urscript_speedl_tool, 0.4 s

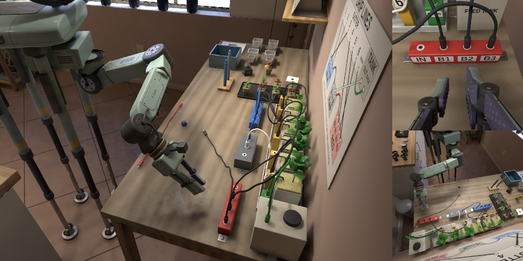R -3 637 530, 69 68 -25, -34 0 -94, 21. Base. Camera 724, -1 63 78, 100 1 0

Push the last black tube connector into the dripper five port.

speedl(in_tool([-0.059, -0.273, -0.078, -0.41, -1.21, 0.72]), a=5)
rq_move(211)
set_base([0.000, 0.000, 0.000])
